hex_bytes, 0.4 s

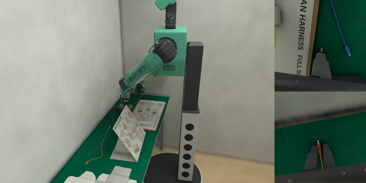R 12 986 2092, 10 94 33, 96 0 -28, 13. L -126 978 1633, 0 100 0, -95 0 30, 0. Base. Camera 990, -1 41 91, 100 3 0

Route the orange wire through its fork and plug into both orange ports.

7FA7FE7FC800800800FF47FE803805800800800FFA800800800
